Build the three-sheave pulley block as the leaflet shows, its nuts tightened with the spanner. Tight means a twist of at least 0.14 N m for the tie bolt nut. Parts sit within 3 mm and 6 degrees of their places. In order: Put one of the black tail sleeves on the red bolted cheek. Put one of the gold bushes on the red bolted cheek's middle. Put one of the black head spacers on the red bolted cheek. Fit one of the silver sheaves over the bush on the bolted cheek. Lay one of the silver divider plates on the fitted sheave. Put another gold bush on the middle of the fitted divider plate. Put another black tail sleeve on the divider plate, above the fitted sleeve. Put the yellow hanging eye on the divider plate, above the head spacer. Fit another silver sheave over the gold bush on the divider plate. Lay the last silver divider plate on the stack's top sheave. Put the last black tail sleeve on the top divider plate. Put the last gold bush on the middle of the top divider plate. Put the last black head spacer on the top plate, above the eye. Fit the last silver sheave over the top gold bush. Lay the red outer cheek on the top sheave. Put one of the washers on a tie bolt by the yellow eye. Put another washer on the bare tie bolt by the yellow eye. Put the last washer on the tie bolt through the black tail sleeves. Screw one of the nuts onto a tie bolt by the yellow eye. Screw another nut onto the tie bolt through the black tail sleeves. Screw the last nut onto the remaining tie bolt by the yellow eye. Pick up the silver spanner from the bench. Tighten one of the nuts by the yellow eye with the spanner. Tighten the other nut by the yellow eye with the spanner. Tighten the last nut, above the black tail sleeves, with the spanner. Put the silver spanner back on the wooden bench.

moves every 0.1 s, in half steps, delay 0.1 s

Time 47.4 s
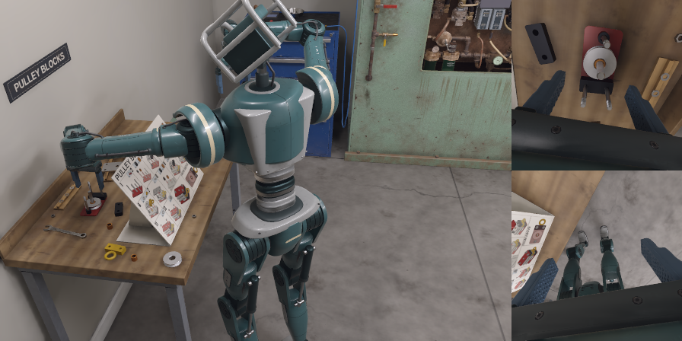C534 R474679650500600500582500557110e546636666 L341741585499600500401499511079e372664520

L511500509500434500500e497494511
L511500509500434500500
L511500509502434499500
L511500509502434499500
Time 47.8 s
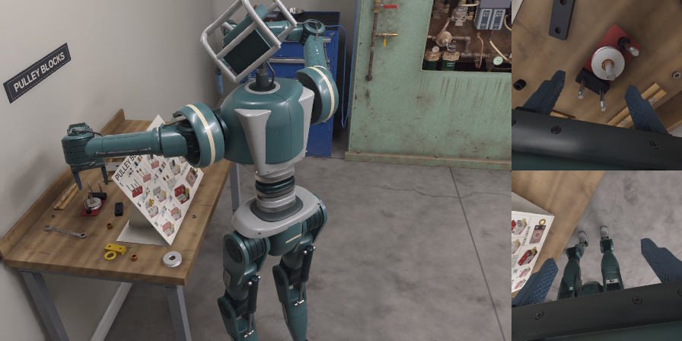C534 R474679650500600500582500557110e546636666 L344741587499600500407499463079e372664522

L511500509500434500500
L512500511499434498500
L512500511499436498500
L511500509500436500500
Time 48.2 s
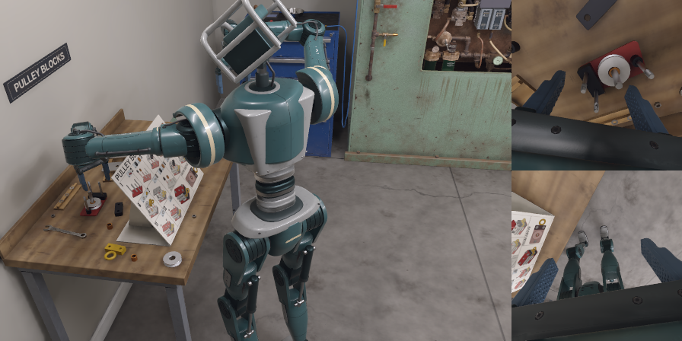C534 R474679650500600500582500557110e546636666 L346741589499600500430499428079e372664523

L511502509500434500500
L509502510500434500500e500494506
L509512510500436500500
L509530510500440500500
